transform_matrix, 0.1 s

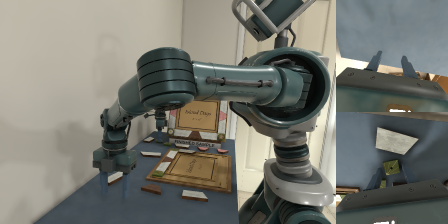R 552 -480 23, 0 0 -100, 31 -95 1, 54. L 461 252 85, 0 0 -100, -100 0 0, 54. Base. Camera 170 807 430, 25 -95 -18, -97 -26 4
right matrix: 0.952 0.306 0.003 0.552 0.306 -0.952 -0.004 -0.480 0.002 0.005 -1.000 0.023; gripper: 0.054
left matrix: -0.002 -1.000 0.001 0.461 -1.000 0.002 0.000 0.252 0.000 -0.001 -1.000 0.085; gripper: 0.054
base: 0.000 0.000 0.000

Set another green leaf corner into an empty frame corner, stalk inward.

right matrix: 0.952 0.307 0.004 0.552 0.307 -0.952 -0.004 -0.479 0.002 0.005 -1.000 0.019
left matrix: -0.003 -1.000 0.002 0.461 -1.000 0.003 0.001 0.253 -0.001 -0.002 -1.000 0.085
